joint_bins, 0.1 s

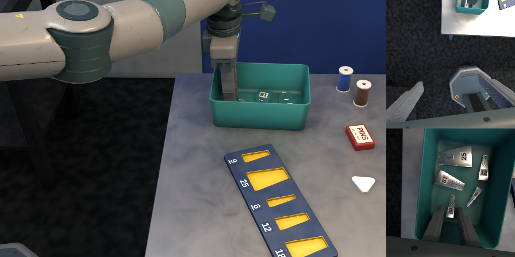R joints 80 -9 -91 39 -101 81 -116, 748 86 882, 7 -2 -100, -26 -97 0, 28. L joints 99 44 -76 122 -73 104 -99, 482 202 1154, 0 0 -100, 0 -100 0, 128. Torso joints 753. Camera 596 -827 1600, 5 75 -66, 99 -11 -5

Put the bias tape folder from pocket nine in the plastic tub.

129 129 128 130 129 129 129 56 128 128 128 128 128 128 128 255 128
